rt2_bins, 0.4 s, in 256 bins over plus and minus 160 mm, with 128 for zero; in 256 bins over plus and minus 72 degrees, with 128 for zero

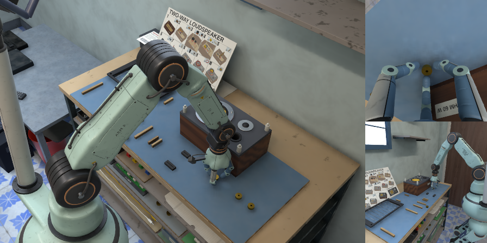R 430 -111 26, 0 0 -100, 87 50 0, 34, tips 0 -25 147, 22 12 146, -22 13 146. Base. Camera -233 -644 1115, 49 52 -70, 73 -68 0

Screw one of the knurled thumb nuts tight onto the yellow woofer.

0 128 128 128 128 128 128 221 128 132 128 125 127 128 131 127 128 128 128 128
